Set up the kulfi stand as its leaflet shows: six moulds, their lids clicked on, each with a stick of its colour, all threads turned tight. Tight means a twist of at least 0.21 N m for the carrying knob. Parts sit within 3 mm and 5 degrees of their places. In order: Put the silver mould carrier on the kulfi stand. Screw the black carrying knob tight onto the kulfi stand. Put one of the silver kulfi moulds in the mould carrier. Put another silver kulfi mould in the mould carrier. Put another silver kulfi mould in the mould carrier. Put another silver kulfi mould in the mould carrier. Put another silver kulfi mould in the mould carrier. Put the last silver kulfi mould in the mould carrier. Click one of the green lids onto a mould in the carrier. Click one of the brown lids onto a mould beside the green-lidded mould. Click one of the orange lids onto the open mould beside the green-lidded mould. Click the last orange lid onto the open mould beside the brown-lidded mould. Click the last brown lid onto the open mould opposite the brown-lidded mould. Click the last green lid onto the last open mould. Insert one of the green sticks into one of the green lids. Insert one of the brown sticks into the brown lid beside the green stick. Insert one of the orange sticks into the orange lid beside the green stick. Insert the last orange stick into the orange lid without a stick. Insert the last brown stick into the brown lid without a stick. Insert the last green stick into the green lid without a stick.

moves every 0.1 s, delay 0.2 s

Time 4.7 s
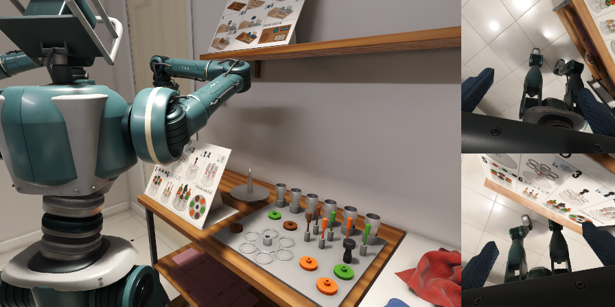C516 R438545493500600501600500492110e506502460 L369536474499600500600501491110e299499460

hold
hold
hold
hold
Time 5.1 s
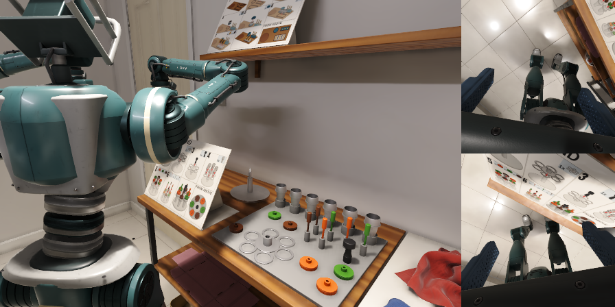C516 R436545494500600501600500492110e504502462 L368536474499600500600501492110e297499460

hold
hold
R513502497500502500500
R528504494500505500500
R542506491500508500500
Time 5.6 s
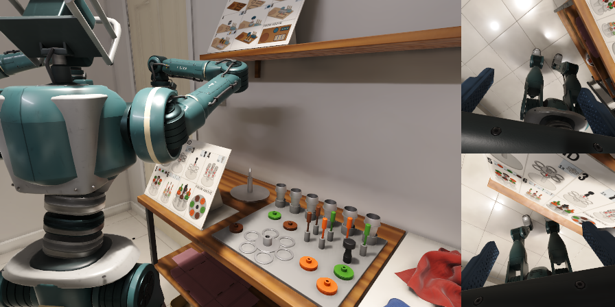C516 R436545494500600501600500492110e504502462 L368536475499600500600501492110e297499460

R550507488500509500460
R553508485499509500460e540512465
R552508482499510500460
R551507480500510500460
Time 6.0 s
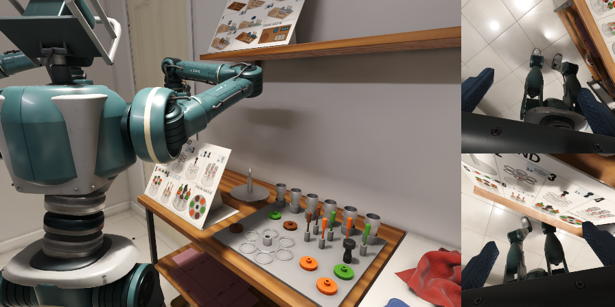C516 R452547490499600501598501483110e517506453 L368536475499600500600501492110e297499460

R551508478500510499460
R550508475499510499463
R549508473499510499500
R547507471500509500500
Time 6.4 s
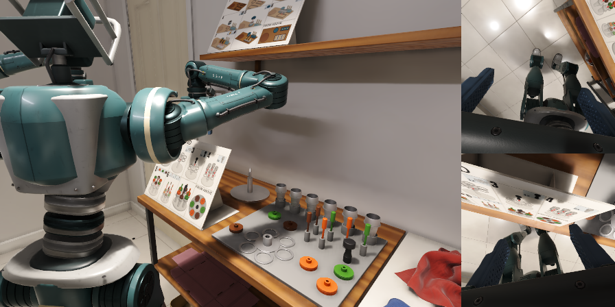C516 R473551481499600501595501468074e531513435 L368536475499600500600501492110e297499460

R545507469500509500500
R544508467499510499500
R543508465499510499500
R540509463499510500500
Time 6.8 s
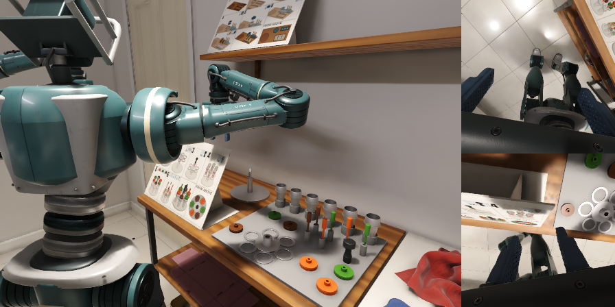C516 R493554468499600501590501455046e540522413 L368536475499600500600501492110e297499460

R538512462500509500500e495528445
R535518461500509499500e490526443
R532523462499509499500e485516442
R529529463499509500500e479502439
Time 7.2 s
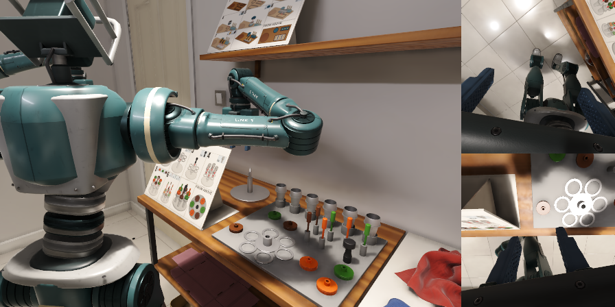C516 R510558451499600501582501443046e539534389 L368536475499600500600501492110e297499460

R526534465500508500500e474491439
R521539469500506499500e474484449
R517544474500505499500e476487462
R513549480500504500500e481495474
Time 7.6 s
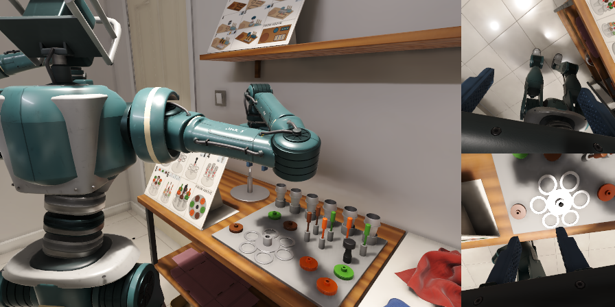C516 R522571435499600500574501433046e530536363 L368536475499600500600501492110e297499460

R510551484500504500500e487498483 Le500498501
R507552488e493500492
R504550492e498502498
R502541496500501500500e502504503
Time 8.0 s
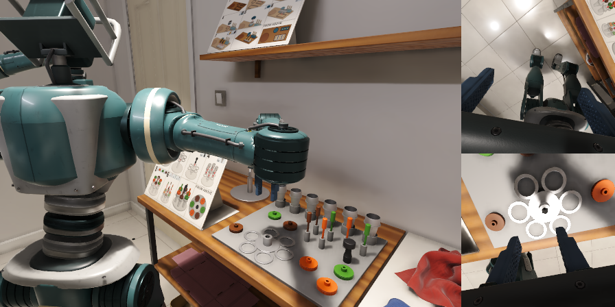C516 R527591426500600500570500428046e521533351 L368536475499600500600501492110e297499460

R501529498
R500515500
R499505500
hold
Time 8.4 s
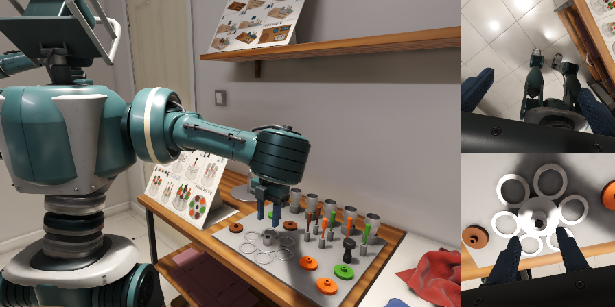C516 R529609424500600500569500427046e522534352 L368536475499600500600501492110e297499460

hold
R501511500500500499500
R501523499501500499500
R501527499e503505504
